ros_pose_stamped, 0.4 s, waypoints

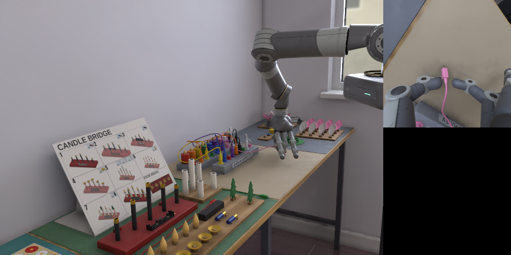R 230 -506 25, 0 2 -100, 1 100 2, 20, tips 0 -23 158, 30 124 157, 0 21 161, -30 124 157. Base. Camera 798 1182 570, -9 -97 -23, -99 10 -4
pose: {position: {x: 0.2299, y: -0.5056, z: 0.0252}, orientation: {x: 0.006, y: 1.000, z: 0.012, w: 0.002}}
gripper: {position: 0.0199}
thumb: {thumb_x: 0.0000, thumb_y: -0.0227, thumb_z: 0.1578}
index: {index_x: 0.0303, index_y: 0.1245, index_z: 0.1569}
middle: {middle_x: 0.0000, middle_y: 0.0205, middle_z: 0.1606}
ring: {ring_x: -0.0303, ring_y: 0.1245, ring_z: 0.1570}
base: {forward: 0.0000, left: 0.0000, turn_left: 0.000}

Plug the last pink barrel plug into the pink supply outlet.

pose: {position: {x: 0.2234, y: -0.5119, z: 0.0270}, orientation: {x: 0.042, y: 0.999, z: 0.016, w: 0.002}}
gripper: {position: 0.0197}
thumb: {thumb_x: 0.0000, thumb_y: -0.0232, thumb_z: 0.1579}
index: {index_x: 0.0303, index_y: 0.1240, index_z: 0.1575}
middle: {middle_x: 0.0000, middle_y: 0.0200, middle_z: 0.1603}
ring: {ring_x: -0.0303, ring_y: 0.1239, ring_z: 0.1577}
